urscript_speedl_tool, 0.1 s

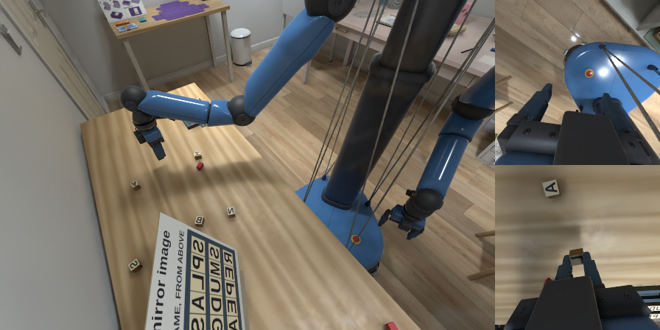R -360 590 561, -3 100 -3, -62 0 78, 25. L 530 872 364, 0 100 0, -84 0 54, 94. Base. Camera 1448, -4 77 63, 100 6 0

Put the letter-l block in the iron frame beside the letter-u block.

speedl(in_tool([-0.145, 0.226, -0.009, -0.04, 0.15, 1.52]), a=5) # right
rq_move(215) # right
speedl(in_tool([0.000, 0.000, 0.000, 0.00, 0.00, 0.00]), a=5) # left
rq_move(0) # left
set_base([0.000, 0.000, 0.00])
